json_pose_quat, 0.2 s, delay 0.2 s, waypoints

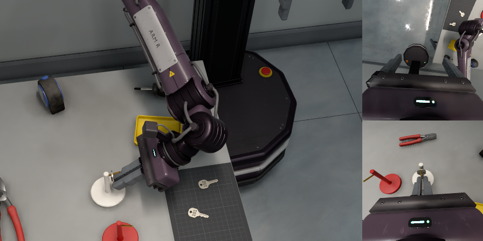R 585 -470 42, -3 -80 -60, -100 4 0, 5. L 504 -92 361, 0 0 -100, 0 -100 0, 110. Camera 1167 -551 1097, -54 19 -82, 26 96 4
{"right": {"position": [0.585, -0.470, 0.042], "rotation": [0.322, 0.621, -0.645, 0.307], "gripper": 0.005}, "left": {"position": [0.504, -0.092, 0.361], "rotation": [0.001, -1.000, 0.000, 0.001], "gripper": 0.110}}

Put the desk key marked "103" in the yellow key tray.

{"right": {"position": [0.584, -0.465, 0.043], "rotation": [0.323, 0.621, -0.644, 0.309], "gripper": 0.000}, "left": {"rotation": [0.000, -1.000, 0.000, 0.000]}}
